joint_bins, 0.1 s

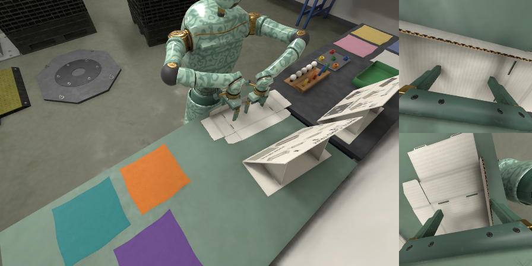R joints 113 33 -104 108 123 -94 12, 483 -126 62, -1 0 -100, -100 0 1, 109. L joints 111 19 -111 99 117 -83 104, 493 55 15, 1 0 -100, -3 100 0, 110. Torso joints 213. Base. Camera 1006 -571 818, -51 26 -82, 45 89 0

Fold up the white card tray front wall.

127 127 128 126 128 128 126 250 128 128 128 128 128 128 128 255 128 128 128 128
